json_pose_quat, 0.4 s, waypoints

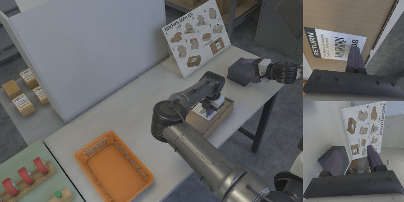R 531 -329 953, 94 15 -31, 31 5 95, 60. L 511 -76 872, 1 0 -100, -99 -16 -1, 0. Base. Camera 16 497 1743, 60 -35 -72, -60 -79 -12
{"right": {"position": [0.531, -0.329, 0.953], "rotation": [0.381, 0.524, 0.616, 0.448], "gripper": 0.060}, "left": {"position": [0.511, -0.076, 0.872], "rotation": [0.003, -0.761, 0.649, -0.002], "gripper": 0.000}, "base": [0.000, 0.000, 0.000]}

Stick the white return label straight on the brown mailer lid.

{"right": {"position": [0.531, -0.328, 0.953]}, "left": {"position": [0.504, -0.021, 0.923], "rotation": [0.003, -0.761, 0.649, 0.000], "gripper": 0.051}}
